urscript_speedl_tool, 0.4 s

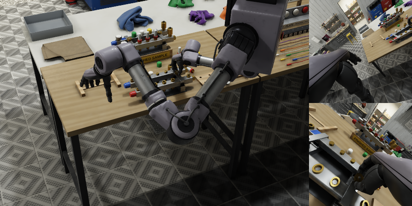R 120 1244 1888, -1 100 -2, -50 1 86, 23, tips 15 27 124, 22 66 125, 5 65 125, -12 43 56, -28 40 51. L -198 877 1204, 0 100 0, 56 0 -83, 96, tips 15 12 123, 26 -105 124, 5 -106 125, -16 -106 122, -40 -102 103. Base. Camera 1335, 0 61 79, 100 1 0

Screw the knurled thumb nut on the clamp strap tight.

speedl(in_tool([0.000, 0.002, -0.002, 0.00, 0.01, 1.87]), a=5) # right
rq_move(235) # right
set_thumb([0.000, 0.012, -0.004]) # right
set_index([0.000, -0.006, -0.001]) # right
set_middle([0.000, -0.003, 0.000]) # right
set_ring([0.000, 0.000, 0.000]) # right
set_little([0.000, 0.000, 0.000]) # right
speedl(in_tool([0.000, 0.000, 0.000, 0.00, 0.00, 0.00]), a=5) # left
rq_move(0) # left
set_thumb([0.000, 0.000, 0.000]) # left
set_index([0.000, 0.000, 0.000]) # left
set_middle([0.000, 0.000, 0.000]) # left
set_ring([0.000, 0.000, 0.000]) # left
set_little([0.000, 0.000, 0.000]) # left
set_base([0.000, 0.000, 0.000])
